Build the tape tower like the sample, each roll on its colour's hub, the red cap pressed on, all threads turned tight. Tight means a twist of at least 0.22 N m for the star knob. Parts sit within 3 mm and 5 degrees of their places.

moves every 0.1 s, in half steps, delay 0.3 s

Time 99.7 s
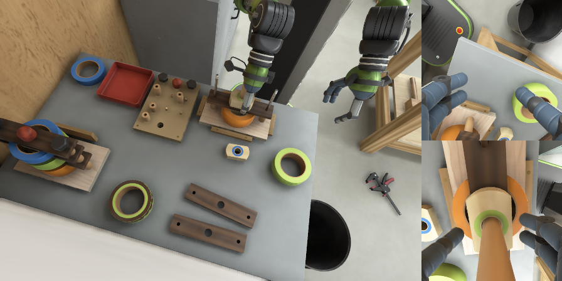C565 R537647353499600504526497597063t500459645i512540647m488540647e532616449 L600642343489599491508492401056t500537645i512464647m488463647e655597435

R484376506500502500500t500505499i500496499m500496499
R466380511500504500500t500502500i500497500m500497500
R432412519502512501500t500503499i500497499m500497499
R401450526503520499500t500511497i500491498m500490498
R378492533503530499500t500501500i500499500m500499500
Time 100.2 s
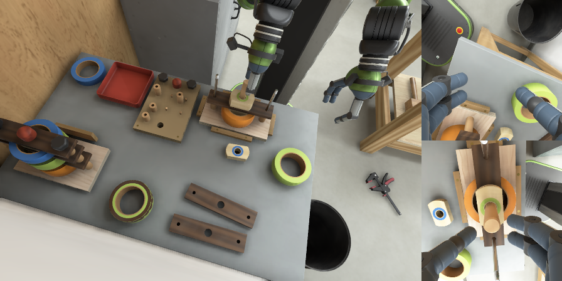C565 R535624353499600503526497596036t500473645i512526646m488526646e533615440 L600642343489599491508492401056t500537645i512464647m488463647e655597435

R371518534500538500500t500507499i500494499m500493499
R374536533500542500500t500496502i500502501m500503501
R378546533500546500500
R382552530500546500500i500503501
R383552531499548502500t500498501
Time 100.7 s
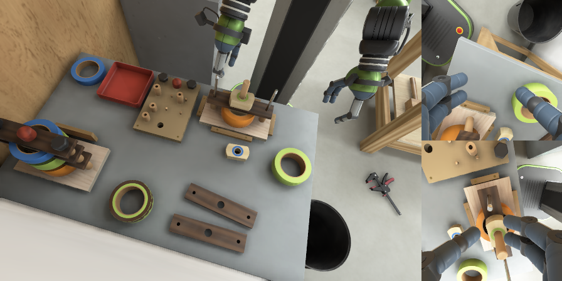C565 R512621359501600504546496589023t500480644i512521645m488520646e530615441 L600642343489599491508492401056t500537645i512464647m488463647e655597435

R384552529499548502500
R383554531499548502500
R382558530500546500500
R386564530500542500500
R399572526499536502500
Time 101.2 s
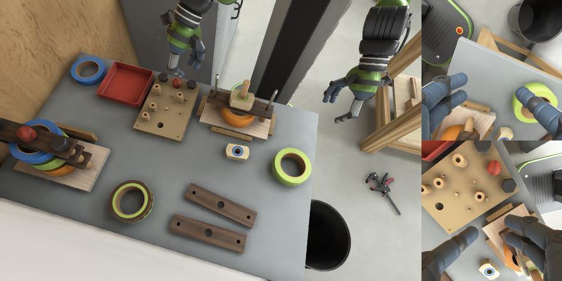C565 R487632365503600503573496568030t500476646i512523646m488523646e528616445 L600642343489599491508492401056t500537645i512464647m488463647e655597436

R416580522499530502500
R441580517499522502500
R464572512501514503500
R484548506
hold
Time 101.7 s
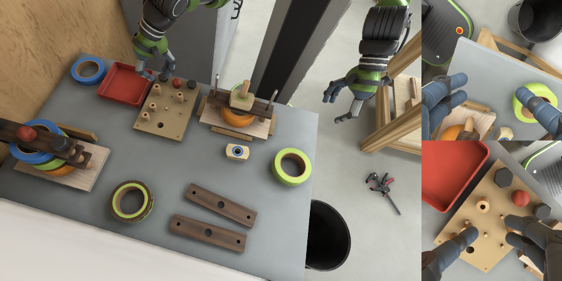C565 R467647370504600502588495547030t500476646i512523646m488523646e527615445 L600642343489599491508492401056t500537645i512464647m488463647e655597435

hold
hold
hold
hold
hold
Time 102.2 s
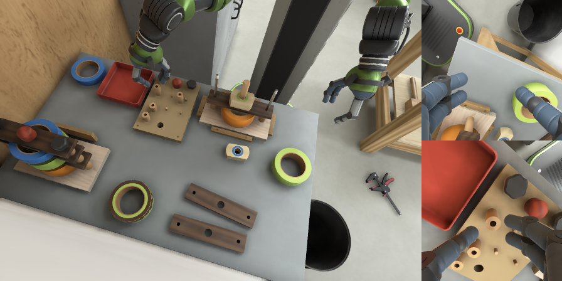C565 R465653371503600502589496545030t500476646i512523646m488523646e527616446 L600642343489599491508492401056t500537645i512464647m488463647e655597435

R501498498
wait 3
R502510501
R502520501498500499500
R502530501
R502534501
R501534503
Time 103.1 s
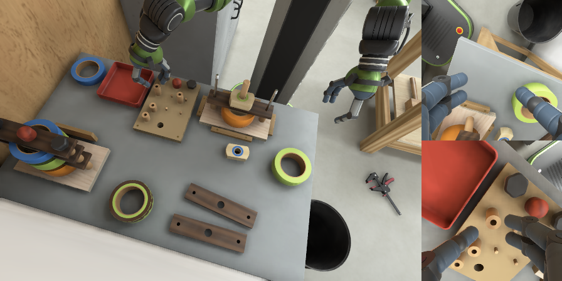C565 R465654370503600502589496545030t500476646i512523646m488523646e527616446 L600642343489599491508492401056t500537645i512464647m488463647e655597435

R501528503
R501518503
hold
hold
hold
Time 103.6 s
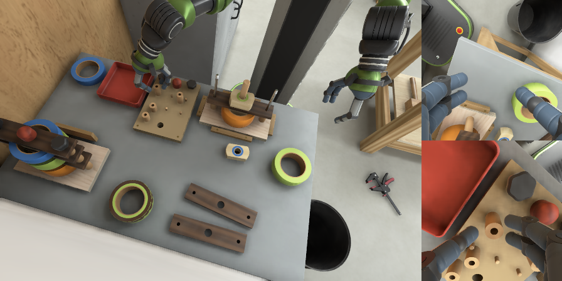C565 R465660370504600501589496545030t500476646i512523646m488523646e528616447 L600642343489599491508492401056t500537645i512464647m488463647e655597435

R502500501t500504500i500496500m500497500
R500502500t500505500m500496500
Rt500505500i500496500
Rt500505500i500496500m500496500
Rt500505500i500496500m500496500
Rt500505500i500496500m500496500
